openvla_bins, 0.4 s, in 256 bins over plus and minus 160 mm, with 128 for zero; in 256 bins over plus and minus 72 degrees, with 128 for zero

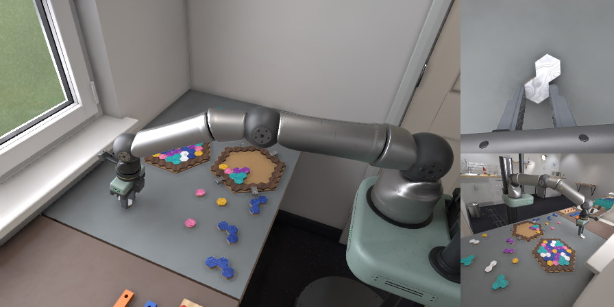R -319 147 976, -21 73 65, 33 -57 75, 28. Base. Camera 748, 3 -79 -62

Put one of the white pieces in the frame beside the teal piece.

128 121 123 128 128 128 45 128 128 128
